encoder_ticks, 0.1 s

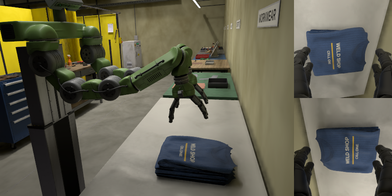R joints -8 41 40 38 125 141 -48, 687 -115 1100, 17 1 -98, -98 -3 -17, 126, tips 19 -74 147, 18 74 146, -18 74 147, -18 -74 146. L joints -12 42 35 44 120 144 -45, 682 85 1100, 17 1 -98, 98 3 17, 126, tips 19 74 147, 18 -74 146, -18 -74 147, -18 74 147. Torso joints 765. Base. Camera 784 -1011 1448, -28 92 -28, 96 28 -5
1954,2509,2507,2486,3466,3647,1500,126,19,-74,147,18,74,146,-18,74,147,-18,-74,146,1915,2530,2441,2551,3414,3691,1535,126,19,74,147,18,-74,146,-18,-74,147,-18,74,147,765,0,0,2048

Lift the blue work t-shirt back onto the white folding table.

1954,2503,2512,2489,3463,3650,1498,114,19,-63,147,18,62,146,-18,63,147,-18,-62,146,1914,2521,2449,2555,3409,3697,1531,115,19,63,147,18,-62,146,-18,-62,147,-18,63,147,765,0,0,2048
